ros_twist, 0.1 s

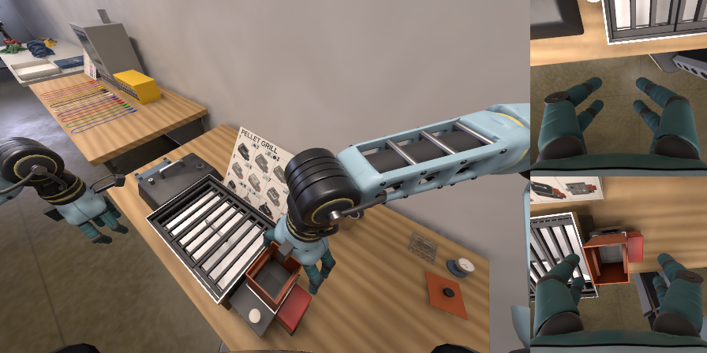R 262 -56 283, 0 1 -100, -71 -70 0, 103, tips 19 -59 131, 19 60 131, -19 60 131, -19 -59 131. L 351 391 240, 0 -1 -100, -72 -70 0, 44, tips 19 30 131, 19 -30 131, -19 -30 131, -19 30 131. Base. Head 0 47. Camera 130 4 662, 68 0 -73, 0 -100 0

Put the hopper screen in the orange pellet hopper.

right_twist: {linear: {x: 0.006, y: -0.003, z: -0.002}, angular: {x: 0.00, y: 0.00, z: 0.00}}
right_gripper: {position: 0.103}
right_thumb: {thumb_x: 0.000, thumb_y: 0.000, thumb_z: 0.000}
right_index: {index_x: 0.000, index_y: 0.000, index_z: 0.000}
right_middle: {middle_x: 0.000, middle_y: 0.000, middle_z: 0.000}
right_ring: {ring_x: 0.000, ring_y: 0.000, ring_z: 0.000}
left_twist: {linear: {x: 0.005, y: -0.003, z: -0.001}, angular: {x: 0.00, y: 0.00, z: 0.00}}
left_gripper: {position: 0.044}
left_thumb: {thumb_x: 0.000, thumb_y: 0.000, thumb_z: 0.000}
left_index: {index_x: 0.000, index_y: 0.000, index_z: 0.000}
left_middle: {middle_x: 0.000, middle_y: 0.000, middle_z: 0.000}
left_ring: {ring_x: 0.000, ring_y: 0.000, ring_z: 0.000}
cmd_vel: {linear: {x: 0.035, y: -0.035}, angular: {z: -0.45}}
head: {pan: 0.00, tilt: 0.00}
